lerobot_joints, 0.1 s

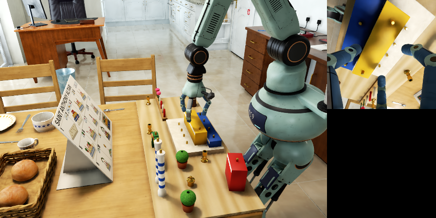R joints -1 21 130 -3 20 6, 358 3 133, 2 -2 -100, 100 -3 2, 82, tips 0 -49 147, 42 24 147, -42 25 147. Torso joints 284. Base. Camera 636 922 663, -15 -87 -47, -98 18 -2
{"j1.pos": -1.1, "j2.pos": 21.3, "j3.pos": 129.7, "j4.pos": -3.5, "j5.pos": 20.5, "j6.pos": 5.9, "grip.pos": 57, "thumb_x.pos": 0.0, "thumb_y.pos": -48.9, "thumb_z.pos": 146.8, "index_x.pos": 42.0, "index_y.pos": 24.5, "index_z.pos": 146.8, "middle_x.pos": -42.1, "middle_y.pos": 24.6, "middle_z.pos": 146.7, "t1.pos": 284.2, "forward.pos": 0.0, "left.pos": 0.0, "turn_left.pos": 0.0}

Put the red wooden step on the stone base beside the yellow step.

{"j1.pos": -6.0, "j2.pos": 18.2, "j3.pos": 130.4, "j4.pos": -3.9, "j5.pos": 23.2, "j6.pos": 12.5, "grip.pos": 58, "thumb_x.pos": 0.0, "thumb_y.pos": -48.9, "thumb_z.pos": 146.8, "index_x.pos": 41.9, "index_y.pos": 24.7, "index_z.pos": 146.9, "middle_x.pos": -42.3, "middle_y.pos": 25.2, "middle_z.pos": 146.5, "t1.pos": 284.1, "forward.pos": 0.0, "left.pos": 0.0, "turn_left.pos": 0.0}
